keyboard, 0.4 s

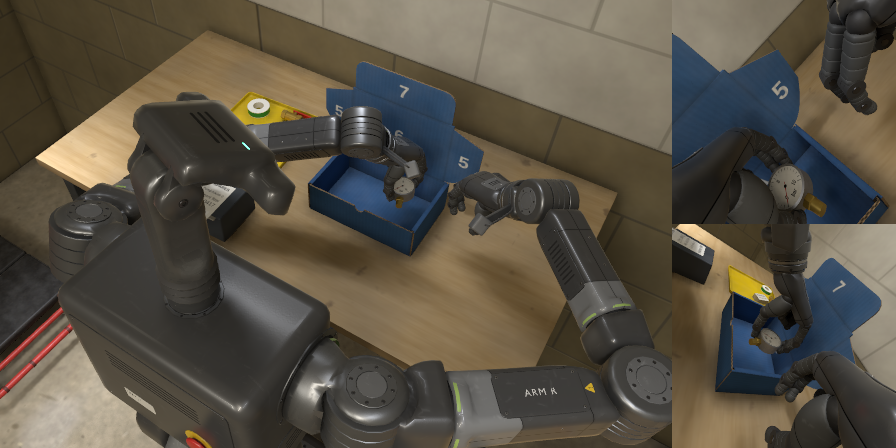R 238 874 743, -8 98 15, -46 -18 87, 35, tips 14 22 124, 23 72 125, 6 72 125, -10 40 66, -22 39 60. L 132 901 848, 0 100 0, -74 0 -67, 43, tips 15 -15 125, 24 -74 125, 6 -73 125, -10 -43 56, -22 -42 51. Base. Camera 1870, 0 77 64, 100 0 0

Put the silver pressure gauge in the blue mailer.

R> a1 L> d9 f62 s6 x15
